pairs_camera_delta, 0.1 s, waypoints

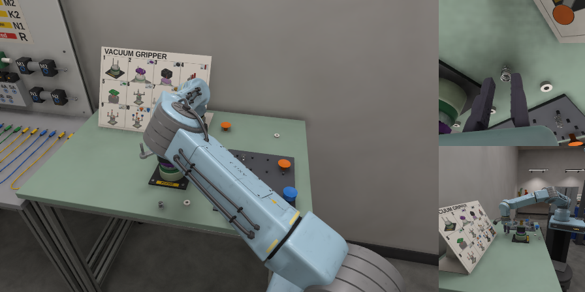R -81 -7 993, -2 78 62, 66 -46 60, 23. Base. Camera 651, 2 -78 -62

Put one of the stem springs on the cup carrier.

position x=+0 y=+11 z=+9 rotation rx=+0.5 ry=-0.3 rz=-0.3
